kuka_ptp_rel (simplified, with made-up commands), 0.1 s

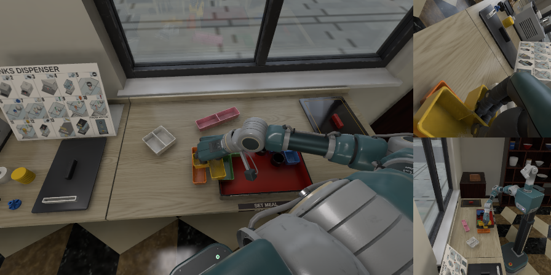R joints -7 68 -23 125 63 -36 -39, 389 -193 102, 30 -5 -95, 34 94 6, 0, tips 15 38 124, 23 52 125, 7 53 125, -10 43 56, -22 42 51. Torso joints 752. Base. Head -29 56. Camera 114 -40 701, 49 -27 -83, -49 -87 0

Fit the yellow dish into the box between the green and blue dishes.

PTP_REL {A1 -3.60, A2 -0.46, A3 3.00, A4 0.86, A5 -4.91, A6 0.20, A7 5.99}
